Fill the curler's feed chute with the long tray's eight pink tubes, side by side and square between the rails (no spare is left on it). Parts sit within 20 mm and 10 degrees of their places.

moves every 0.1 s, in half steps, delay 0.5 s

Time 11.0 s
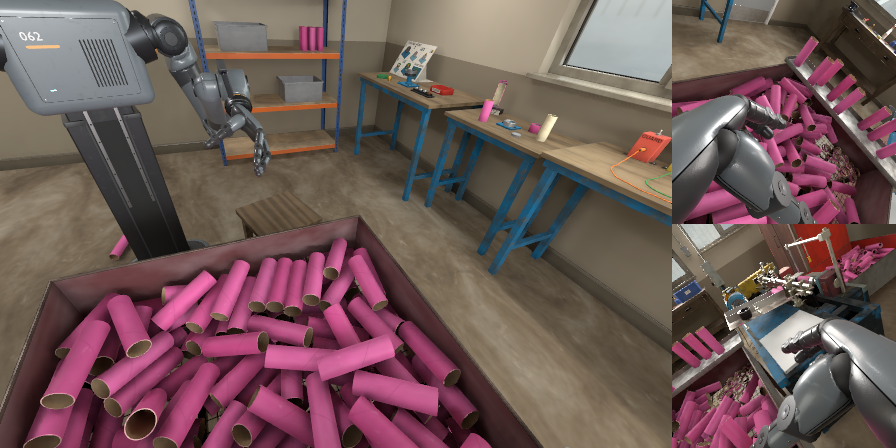C538 R318585352584545471464507407096t517487622i529606624m506607625r482607621e237565462 L446573400467544416407471521096t517513622i529394624m506393625r482393621e398597509

hold
L499496498501504497500
L498490495503510492500
L496484491504518485500
L495480489506524480500
L494476487508528479500
L493474484507530477500
L493474484507530477500
L493474485507530477500
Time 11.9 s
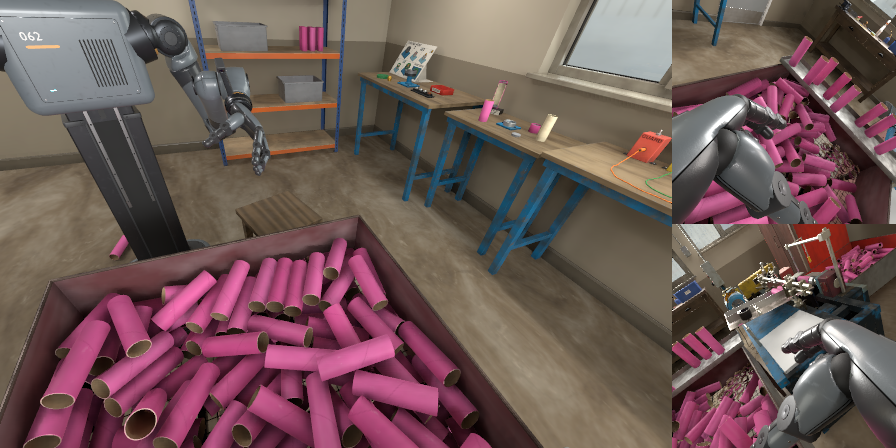C538 R318586352585545471464507407096t517487622i529606624m506607625r482607621e237565462 L445571399464548420407476528096t517513622i529394623m506393625r482393621e401596509

L493472485507530477500
L492474486507528477500
L491474484507528477500
L491474484507530477500
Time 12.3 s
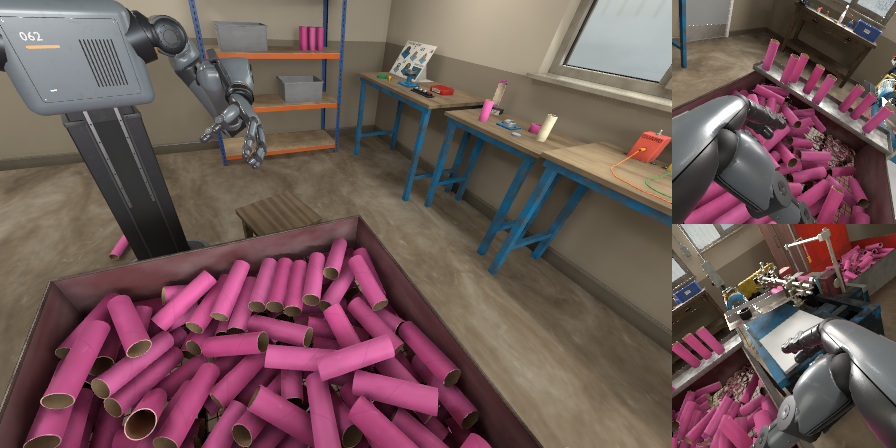C538 R318586352585545471464507407096t517487622i529606624m506607625r482607621e237565462 L443566397457559431412490546096t517513622i529394623m506393625r482393621e412591508

L491474484507530477500
L491474484507530477500
L491474484507530477500
L491474484507528477500
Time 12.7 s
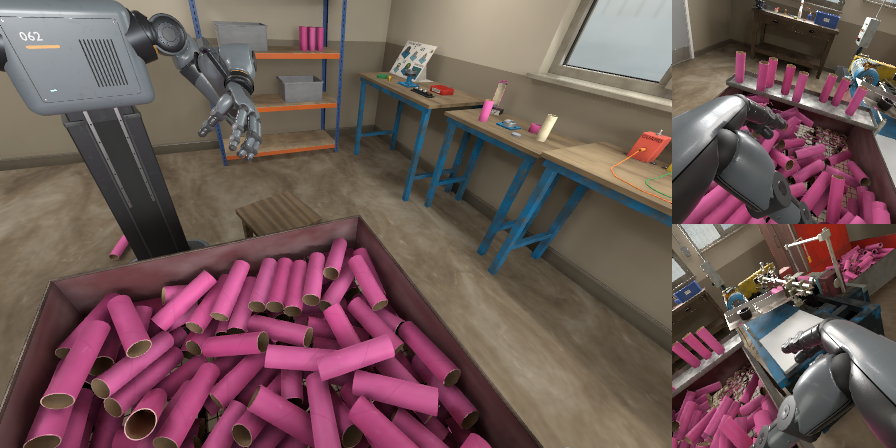C538 R318586352585545471464507407096t517487622i529606624m506607625r482607621e237565462 L441561394455570445424502564096t517513622i529394623m506393625r482393621e423585505

L491474484505528478500
L490476487506528480500
L491480489505522482500
L494486492503514488500
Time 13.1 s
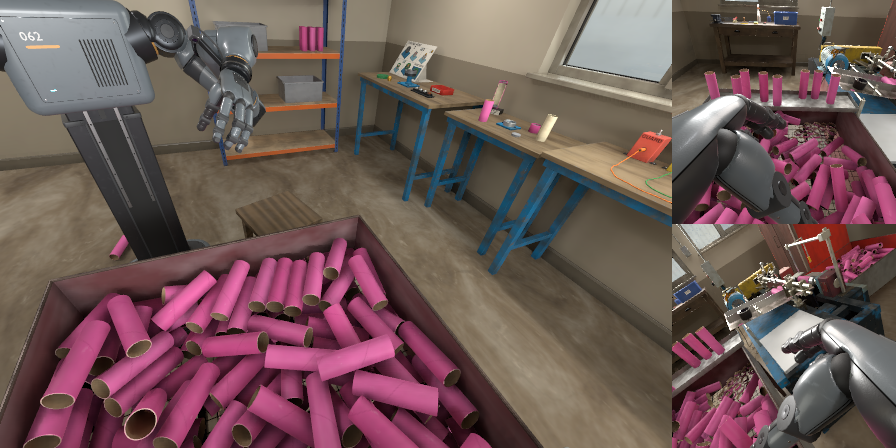C538 R318586352584545471464507407096t517487622i529606624m506607625r482607621e237565462 L439556391457581459441510580096t517513622i529394623m506393625r482393621e432577501

L498492496501508493500
hold
hold
hold
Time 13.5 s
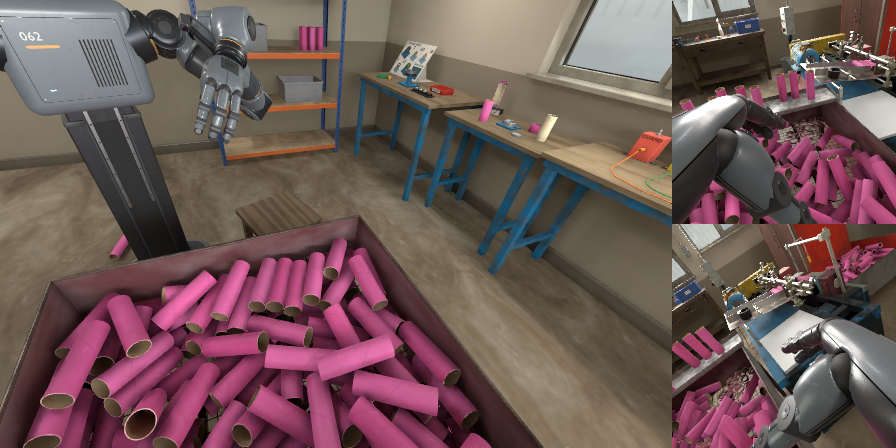C538 R318586352584545471464507407096t517487622i529606624m506607625r482607621e237565462 L438551389463588471460513591096t517513622i529394623m506393625r482393621e438570495

L499500498e491512484
Le475532465
Le463542451
Le458540446
Le457534443
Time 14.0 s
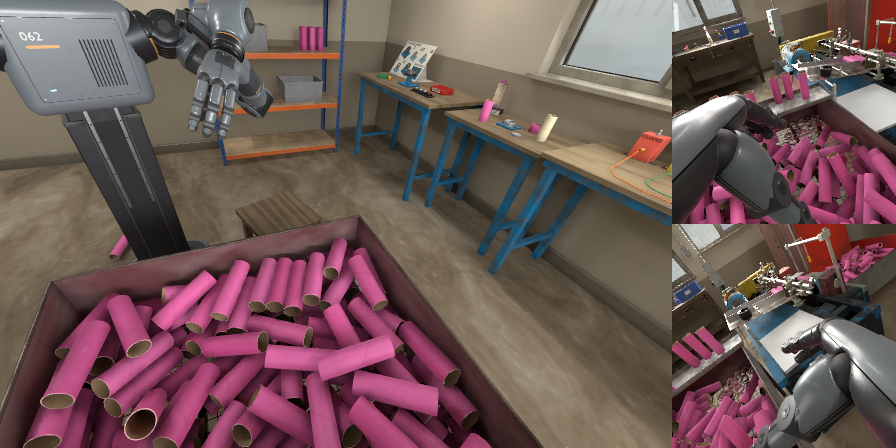C538 R318586352584545471464507407096t517487622i529606624m506607625r482607621e237565462 L437550388465590473464514592096t517513622i529394623m506393625r482393621e439569494

Le454530442
Le454524442
Le456518445
L498500501502500499500e470510463
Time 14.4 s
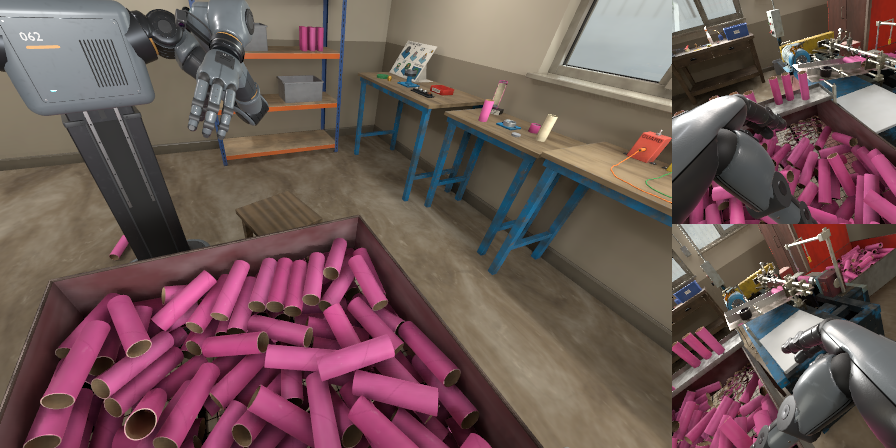C538 R318585352584545471464507407096t517487622i529606624m506607625r482607621e237565462 L437550388465590472463514592096t517513622i529394623m506393625r482393621e432577485

hold
hold
hold
B499500502
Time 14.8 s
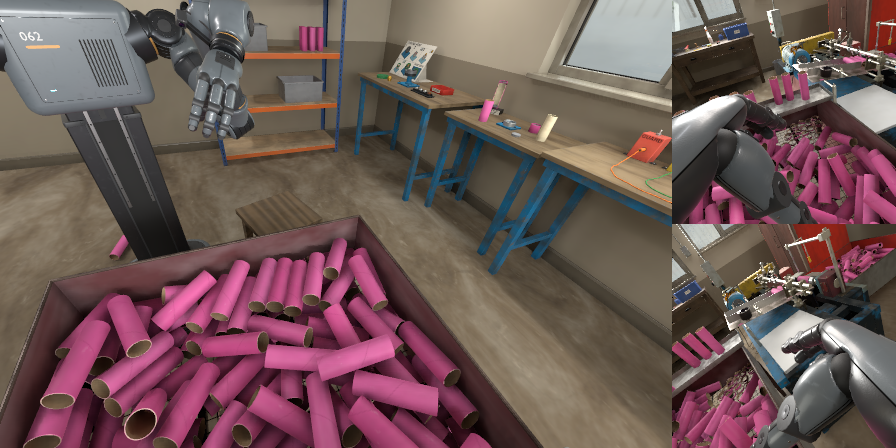C538 R318586352584545471464507407096t517487622i529606624m506607625r482607621e237566462 L437550388465589472463514592096t517513622i529394623m506393625r482393621e421583473

B498500507
L500500500 B496500514
B494500521
B492500526
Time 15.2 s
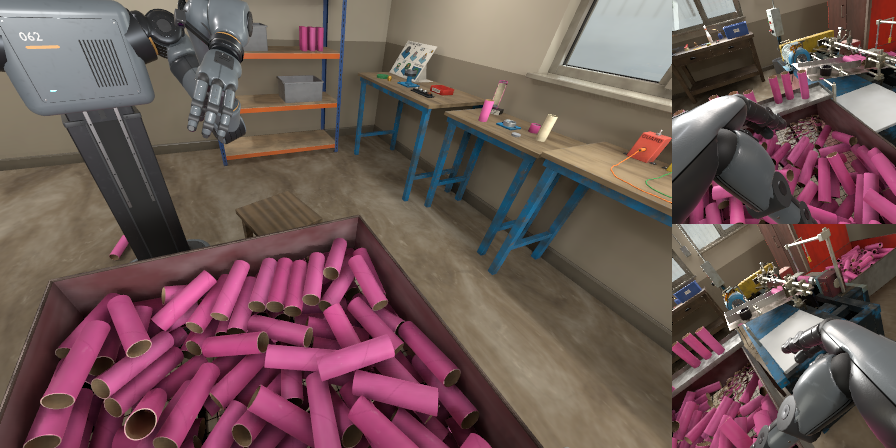C538 R318585352584545471464507407096t517487622i529606624m506607625r482607621e237566462 L437550388465590473463514592096t517513622i529394623m506393625r482393621e420583471

B491500531
L501500502 B489500536
R502500499 B487500541
B486499546
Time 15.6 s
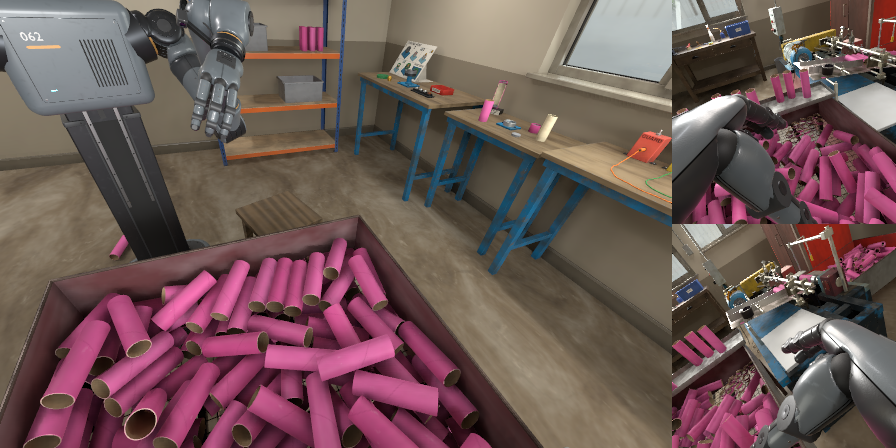C538 R321586353585545473467508406096t517487622i529606624m506607625r482607621e236566460 L439550392466590472461514591096t517513622i529394623m506393625r482393621e419583476

L499498503 B484499551
B483499555
B481499559
B480499564
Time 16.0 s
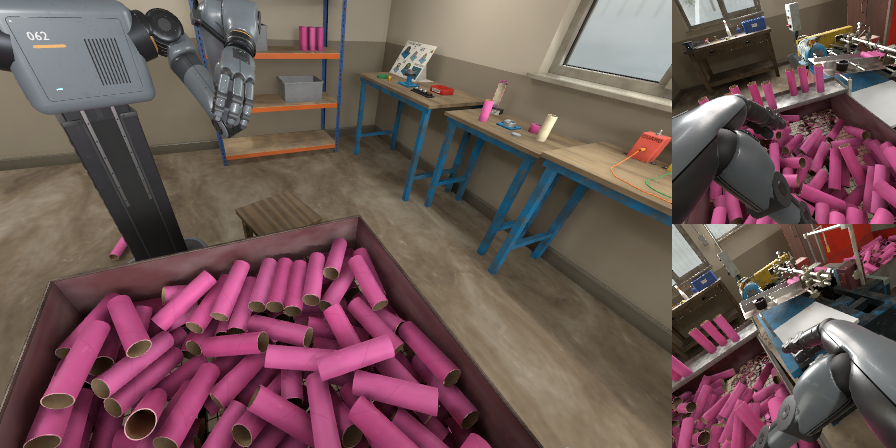C538 R330586356587545482476507403096t517487622i529606624m506607625r482607621e235566455 L444551407469590469453514587096t517513622i529394623m506393625r482393621e415583489

B479499568
R501498502 L499500503 B478498571
R501500502 B477498574
B476498577
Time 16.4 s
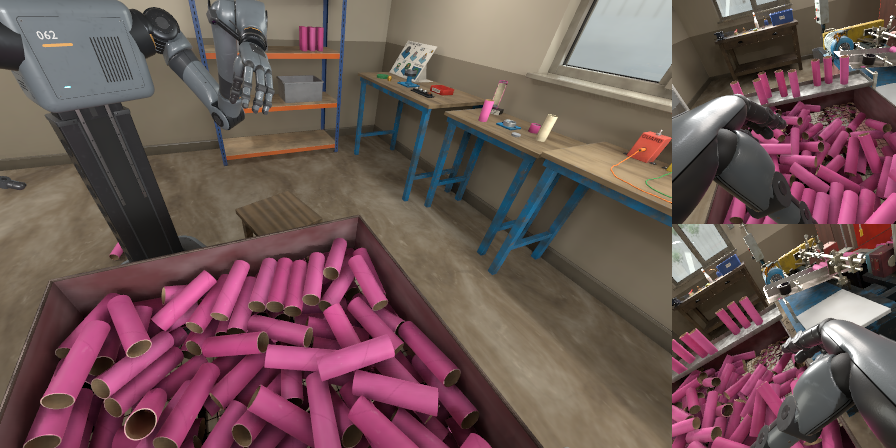C538 R344586364589545496491507401096t517487622i529606624m506607625r482607621e235566446 L448550432474590464440514578096t517513622i529394623m506393625r482393621e407583510

B475498578
B475498581
B475498583
B474498585
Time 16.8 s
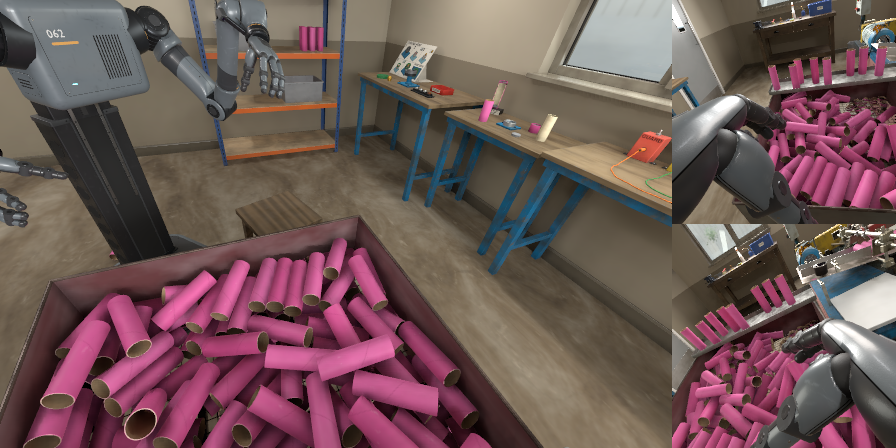C538 R360585377588545514512507401096t517487622i529606623m506607625r482607621e236566435 L448551465482590460425514564096t517513622i529394623m506393625r482393621e391583533

B473497585
B473497586
L498498501 B473497585
B473498583
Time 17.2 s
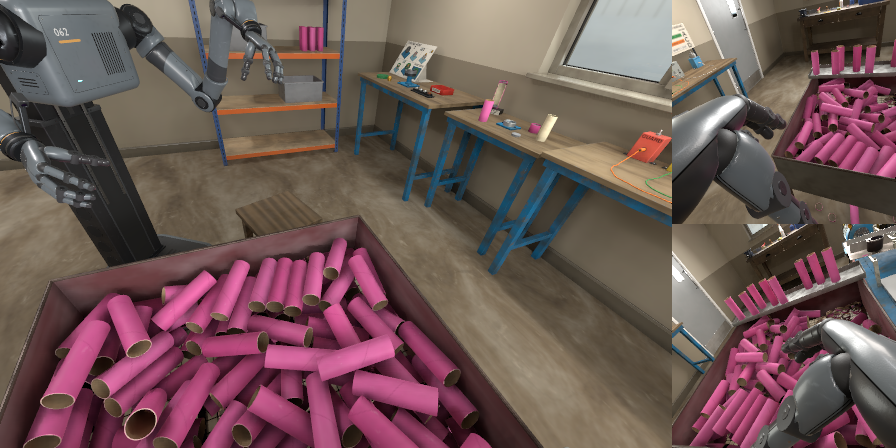C538 R374586396582545535535507407096t517487622i529606623m506607625r482607621e241566423 L439550503492590457411514544096t517513622i529394623m506393625r482393621e367583556

B473498583
B474497584
B474497585
B475497581
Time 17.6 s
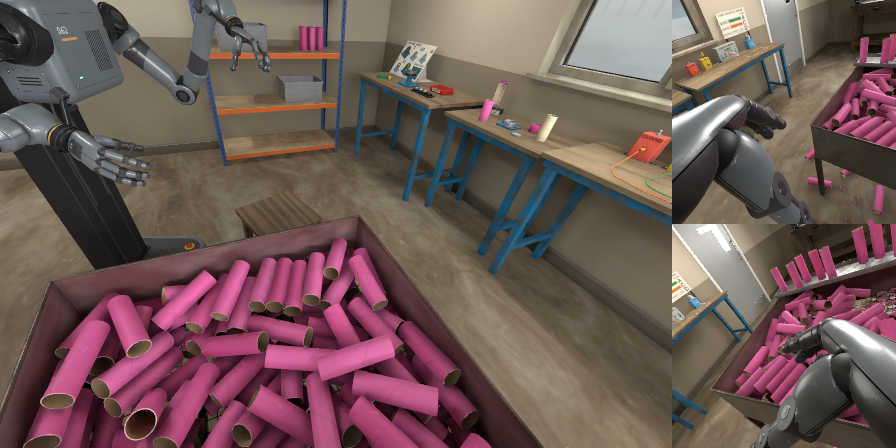C538 R385586421570545555559507419096t517487622i529606623m506607625r482607621e249566411 L419550540504590456403514520096t517513622i529394623m506393625r482393621e336583572

B475498576
B476498575
B477498573
L501500497 B478498572
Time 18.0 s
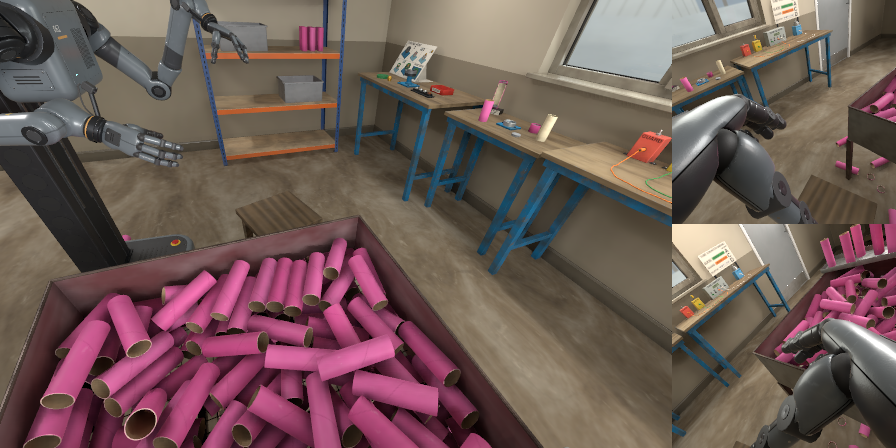C538 R388586450551545573579507440096t517487622i529606624m506607625r482607621e259566402 L387550574516590459401514491096t517513622i529394623m506393625r482393621e302583581

B479498568
B480498564
B482498560
B483498555
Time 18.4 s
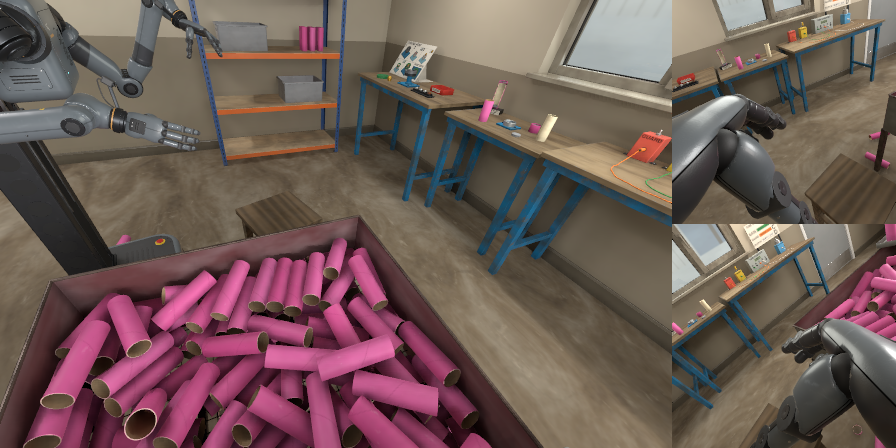C538 R385586469536545582590507457096t517487622i529606624m506607625r482607621e270566397 L359550591524590463405514471096t517513622i529394623m506393625r482393621e271583580

R502500499 B484498551
B485498546
B487498541
L502500499 B489498536
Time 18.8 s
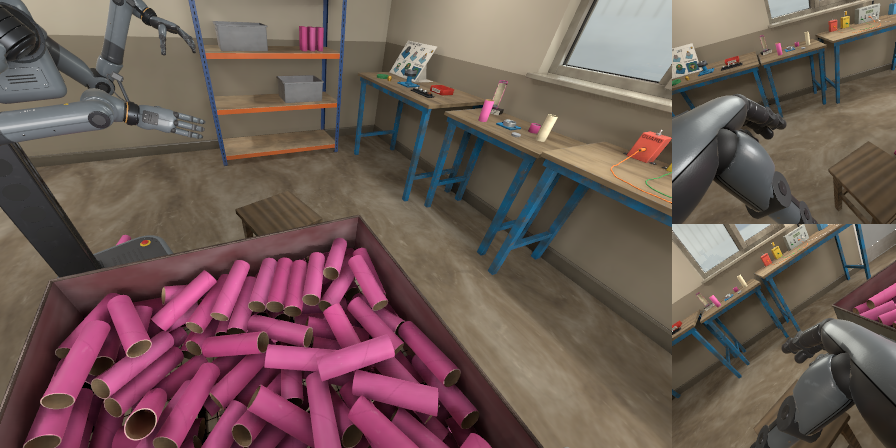C538 R378586491516545588597507478096t517487622i529606623m506607625r482607621e281566394 L325550603532590470414514451096t517513622i529394623m506393625r482393621e245583574

B491498532
R502500499 L503500501 B492499527
B494499521
B496499516
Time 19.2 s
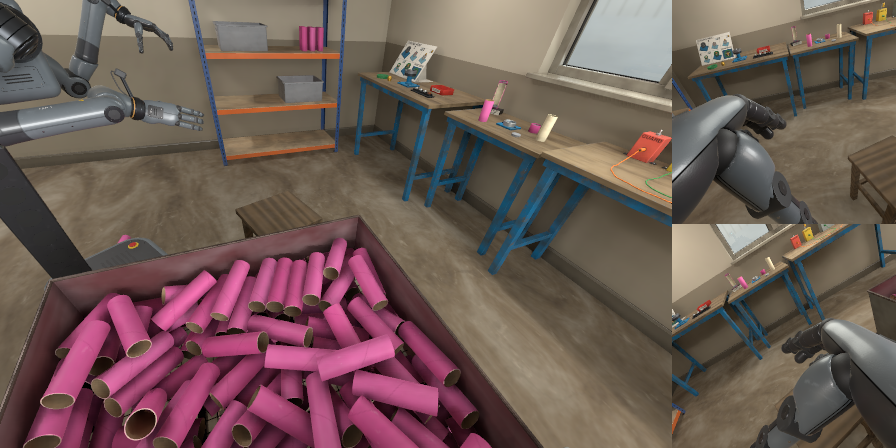C538 R371585502505545589599507491096t517487622i529606624m506607625r482607621e288566393 L304550606536590474421514440096t517513622i529394623m506393625r482393621e227583566

L502500499 B498499511
hold
R500500500 L503500501
hold
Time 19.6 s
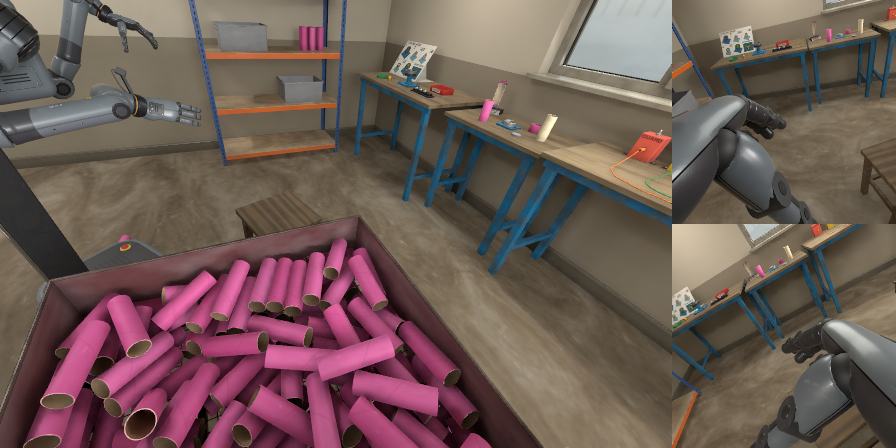C538 R366585509497545589600507500096t517487622i529606623m506607625r482607621e292566393 L290550607538590477427514433096t517513622i529394623m506393625r482393621e218583561

hold
hold
hold
hold
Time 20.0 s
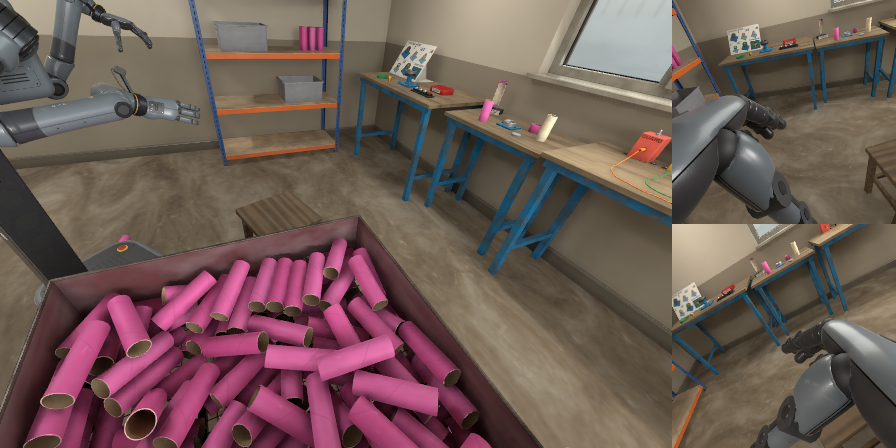C538 R365585510495545589600507502096t517487622i529606623m506607625r482607621e293566393 L287550607538590478428514432096t517513622i529394623m506393625r482393621e216583560

hold
B501500500
B505500501
B512500503
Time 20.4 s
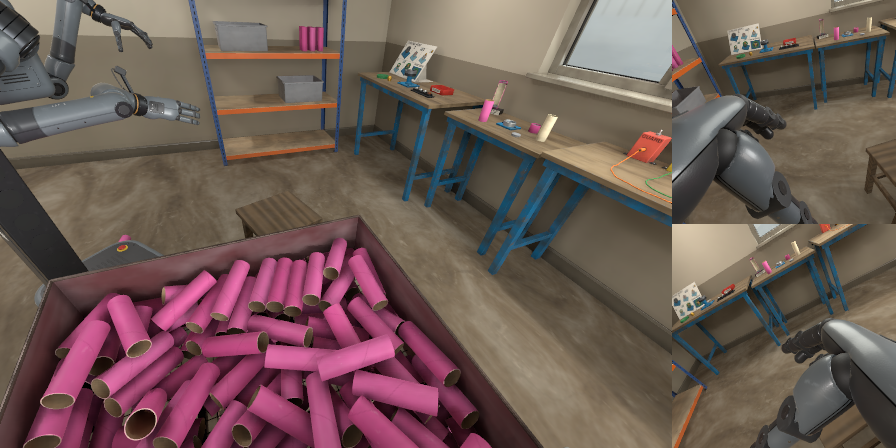C538 R365585511495545589600507502096t517487622i529606623m506607625r482607621e294566393 L287550607538590478428514431096t517513622i529394623m506393625r482393621e216583560

B522500507
B532501513
B540501518
B547502520
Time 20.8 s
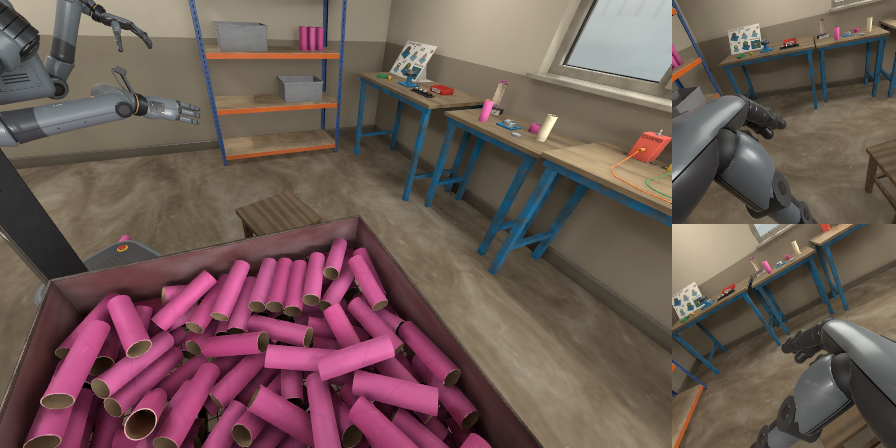C538 R365585511495545589600507502096t517487622i529606623m506607625r482607621e294566394 L287550607538590478428514432096t517513622i529394623m506393625r482393621e217583561

B554502521
Re492508506 B560503522
B564503520
L500502504 B567503519
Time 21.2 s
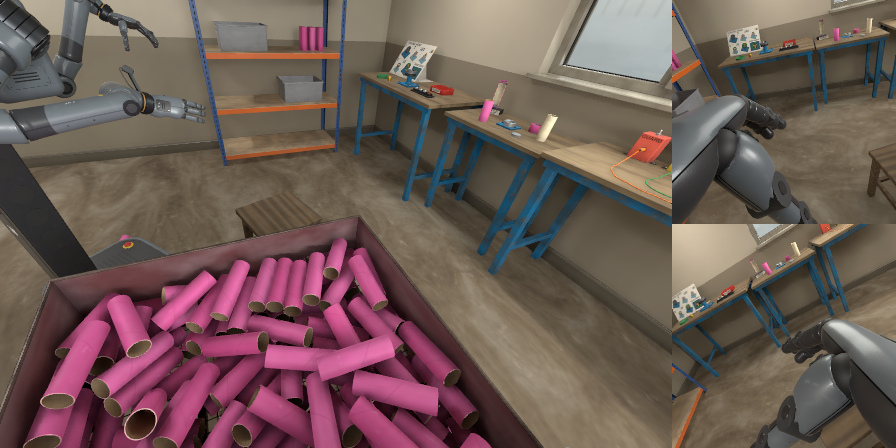C538 R370585520495545589600507502096t517487622i529606623m506607625r482607621e300566405 L292550616538590478428514432096t517513622i529394623m506393625r482393621e222583572

Re508492494 B570503517
L500500500 B570503516
B569503515
B568503513
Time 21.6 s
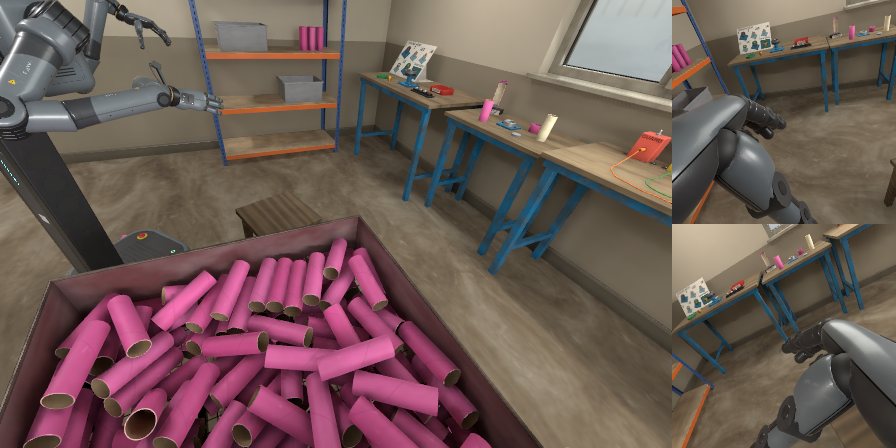C538 R379585547491545589600507506096t517487622i529606623m506607625r482607621e314567431 L297550639539590480432514428096t517513622i529394623m506393625r482393621e229583592

B565503511
B560502509
B554502507
B547502506
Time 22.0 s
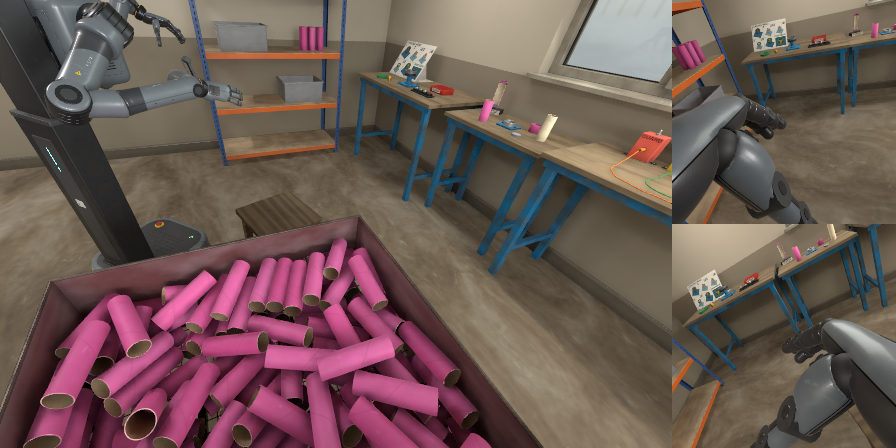C538 R389585580486545588599507512096t517487622i529606624m506607625r482607621e331566460 L302550669540590482435514425096t517513622i529394623m506393625r482393621e237583618

B540502505
B532502503
B523501501
B513501498
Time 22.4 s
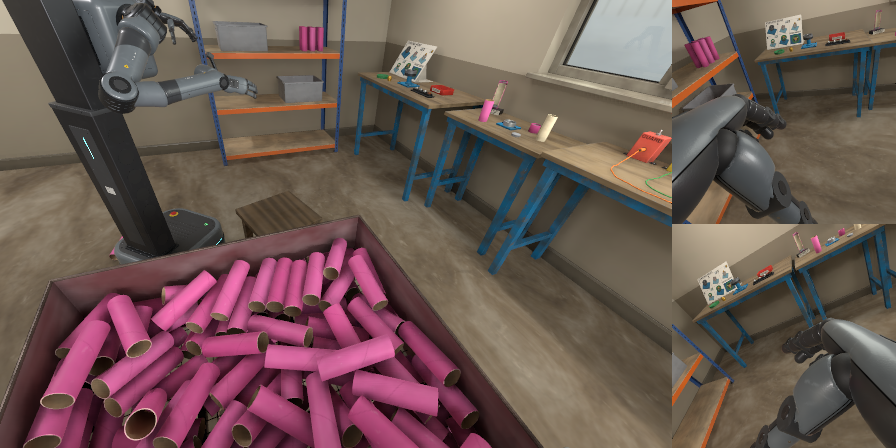C538 R397586610483545587598508516096t517487622i529606623m506607625r482607621e343566487 L306551695541590483439514422096t517513622i529394623m506393625r482393621e243583641

hold
hold
hold
hold
